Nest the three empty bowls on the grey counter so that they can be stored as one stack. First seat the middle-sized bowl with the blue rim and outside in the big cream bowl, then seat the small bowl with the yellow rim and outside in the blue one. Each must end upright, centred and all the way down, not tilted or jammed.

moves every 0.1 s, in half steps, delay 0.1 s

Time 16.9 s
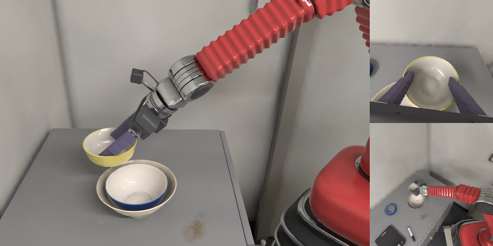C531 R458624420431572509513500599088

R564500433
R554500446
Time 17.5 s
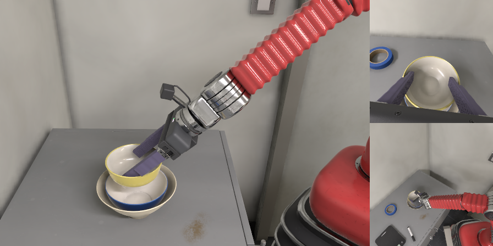C531 R473625405431572509513500599088

hold
hold
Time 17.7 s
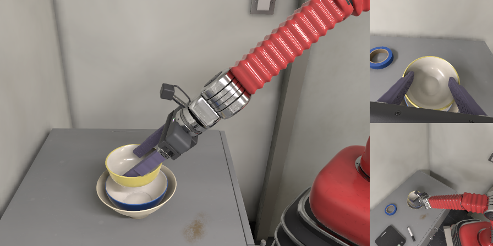C531 R473625405431572509512500599088

hold
hold
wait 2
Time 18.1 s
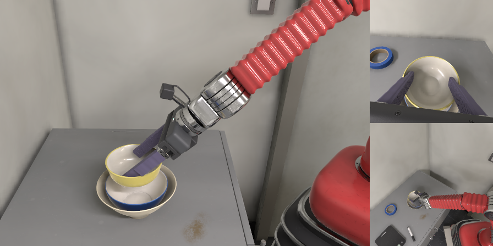C531 R473625405431572508512500599088

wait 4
R502514498
R504534499
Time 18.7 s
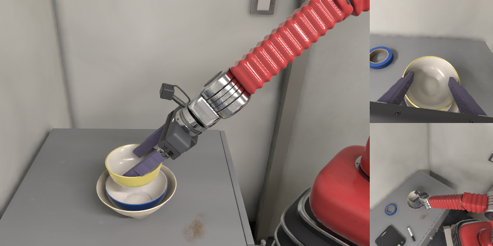C531 R473625405431572508512500599088

R504554501
R504560501
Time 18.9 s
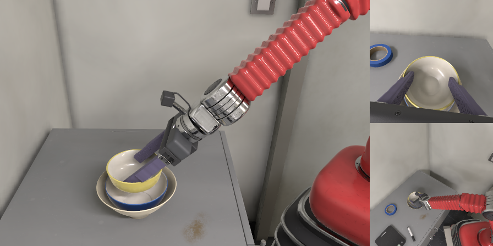C531 R473630405431572508512500599088

R502552500
R502538498
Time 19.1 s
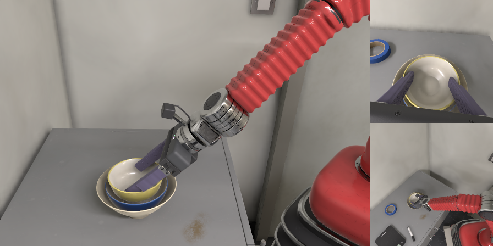C531 R474636405431572509513500599088

R502526500
R500514500
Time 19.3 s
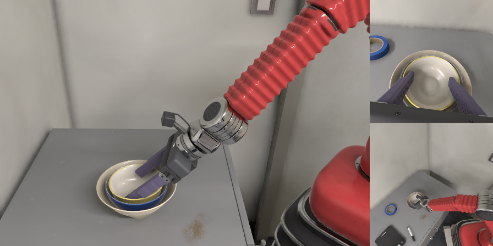C531 R474641405431572509512500599088

R500510500
R500510500
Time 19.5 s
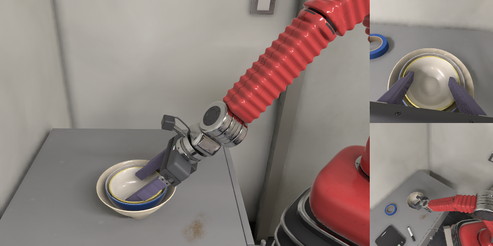C531 R474643405431572508513500599088

hold
hold
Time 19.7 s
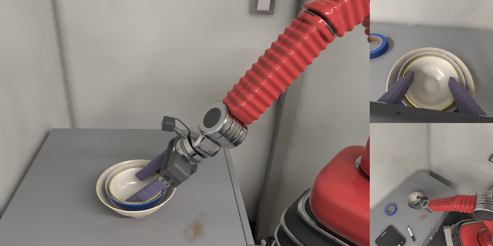C531 R474643406431572509513500599088

R500504498
hold
hold
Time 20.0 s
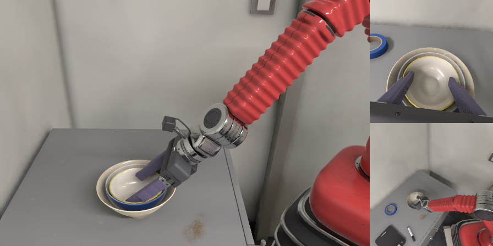C531 R474643406431571508513501599088

hold
R500504498500500498490
R500504498500500498490
R500504498502498498490
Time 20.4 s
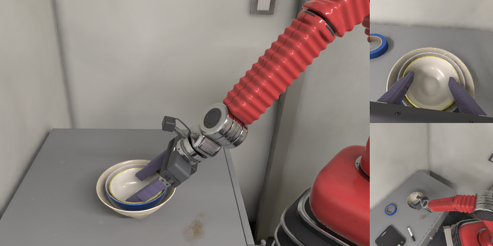C531 R474643406431572508513501599088

hold
R500504498500500498490
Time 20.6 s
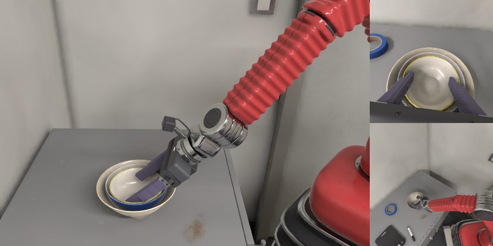C531 R474643406431571509513500599084

R502504498500500498490
hold
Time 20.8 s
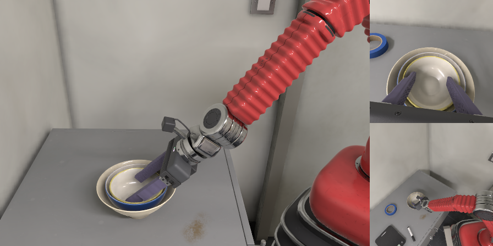C531 R474644405431572509512500599078

hold
R500500498500500500500
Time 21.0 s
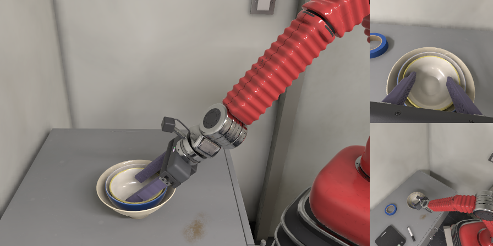C531 R474644405431572509512500599076

R500500502
R502490502500500500506
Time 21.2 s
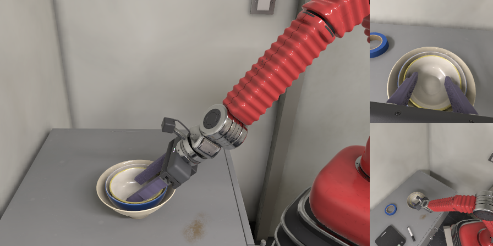C531 R474644405431572508512500599068

R504472503
R504450501
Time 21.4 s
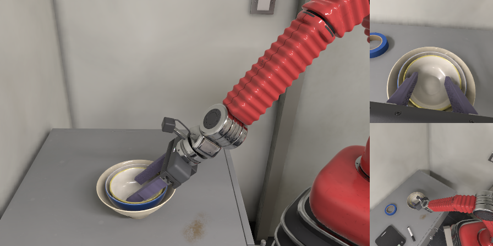C531 R474644405431572508512500599068

R508432502
R518422504500500500540
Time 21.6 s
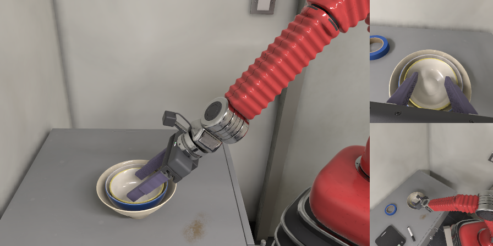C531 R474639406431572508512500599071

R533420507500500500540
R545424507500500500540
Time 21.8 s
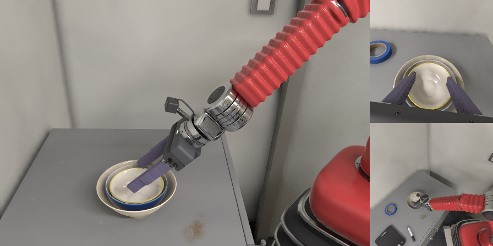C531 R475633406431572508512501599078

R555428509500500500536
R555436511
